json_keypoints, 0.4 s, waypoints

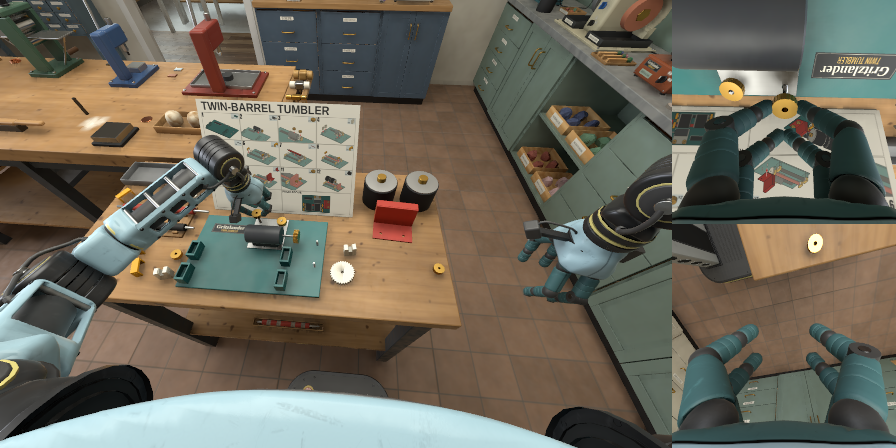R 331 -342 175, 0 0 -100, 98 -21 0, 52, tips 19 -34 131, 19 34 131, -19 34 131, -19 -34 131. L 536 252 67, 27 -1 -96, -1 100 -1, 20, tips 19 19 131, 19 -17 131, -19 -6 130, -19 5 130. Base. Camera 126 5 582, 58 5 -81, 8 -100 0
{"right": {"points": [331.3, -342.6, 295.2, 296.1, -335.0, 175.1, 366.7, -349.9, 175.2], "thumb": [18.6, -33.9, 130.6], "index": [18.6, 34.4, 131.3], "middle": [-18.6, 34.2, 131.4], "ring": [-18.6, -33.8, 131.2]}, "left": {"points": [504.4, 253.2, 182.3, 536.2, 272.4, 66.4, 536.5, 232.4, 66.8], "thumb": [18.5, 18.8, 130.6], "index": [18.6, -17.3, 131.1], "middle": [-18.6, -5.9, 130.4], "ring": [-18.6, 5.5, 130.5]}, "base": [0.0, 0.0, 0.000]}

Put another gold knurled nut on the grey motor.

{"right": {"points": [331.2, -342.3, 295.2, 296.0, -334.8, 175.2, 366.8, -349.7, 175.3], "thumb": [18.6, -33.5, 130.1], "index": [18.6, 34.4, 130.9], "middle": [-18.6, 33.9, 130.5], "ring": [-18.6, -33.7, 130.7]}, "left": {"points": [503.5, 252.8, 171.9, 535.4, 264.7, 56.1, 535.6, 239.3, 56.3], "thumb": [18.5, 10.4, 127.9], "index": [18.6, -4.7, 126.4], "middle": [-18.6, 5.7, 125.1], "ring": [-18.6, -6.0, 125.1]}, "base": [0.6, -0.6, 0.000]}
